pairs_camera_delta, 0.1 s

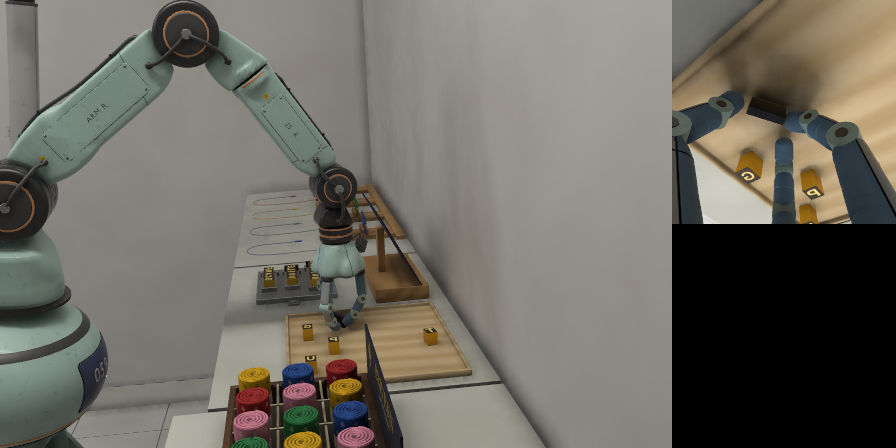R 11 175 1302, 7 96 26, 50 19 -84, 36, tips 0 -47 147, 7 4 147, -20 12 147. Base. Camera 1326, -6 -96 -25

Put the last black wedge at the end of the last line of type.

position x=+0 y=+0 z=+0 rotation rx=+0.0 ry=+0.0 rz=-0.1 grip=-1 thumb thumb_x=+0 thumb_y=+5 thumb_z=+0 index index_x=+0 index_y=+0 index_z=+0 middle middle_x=+0 middle_y=+0 middle_z=+0 | base forward=+0 left=+0 turn_left=+0.0
